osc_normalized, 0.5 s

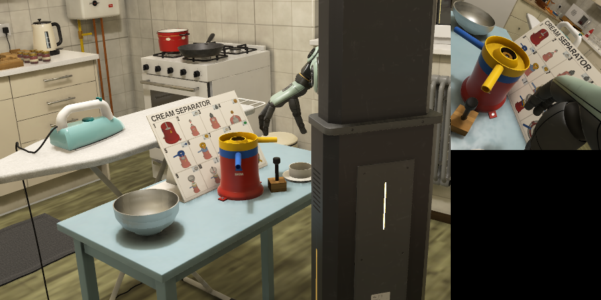R 555 -14 171, -1 1 -100, 25 97 1, 108, tips 19 -9 148, 27 117 150, 5 118 150, -16 118 145. Base. Camera -1189 544 723, 93 -19 -32, -22 -98 -5

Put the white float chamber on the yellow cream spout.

[-0.103, -0.294, -0.425, -0.001, 0.013, -0.251, -0.81, 0.001, 0.016, 0.002, 0.000, 0.008, -0.001, 0.000, 0.000, 0.000, 0.000, 0.000, 0.000, 0.000, 0.000, 0.000]
